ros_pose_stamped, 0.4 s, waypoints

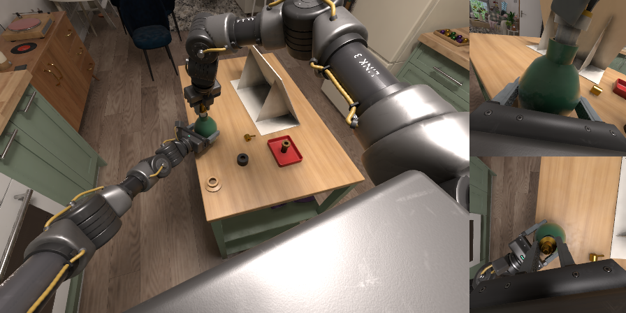R 678 -151 159, 30 5 -95, 17 -98 0, 32. L 683 -158 46, 53 -82 -22, -84 -54 0, 92. Base. Head -24 55. Camera 116 -30 652, 53 -24 -82, -41 -91 0
right_pose: {position: {x: 0.6775, y: -0.1511, z: 0.1591}, orientation: {x: -0.984, y: -0.087, z: -0.153, w: 0.013}}
right_gripper: {position: 0.0319}
left_pose: {position: {x: 0.6829, y: -0.1584, z: 0.0462}, orientation: {x: 0.685, y: -0.375, z: 0.548, w: 0.300}}
left_gripper: {position: 0.0916}
base: {forward: 0.0000, left: 0.0000, turn_left: 0.000}
head: {pan: -0.422, tilt: 0.955}

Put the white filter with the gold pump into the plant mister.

right_pose: {position: {x: 0.6778, y: -0.1512, z: 0.1461}, orientation: {x: -0.984, y: -0.087, z: -0.154, w: 0.014}}
right_gripper: {position: 0.0000}
left_pose: {position: {x: 0.6830, y: -0.1586, z: 0.0460}, orientation: {x: 0.685, y: -0.374, z: 0.548, w: 0.299}}
left_gripper: {position: 0.0816}
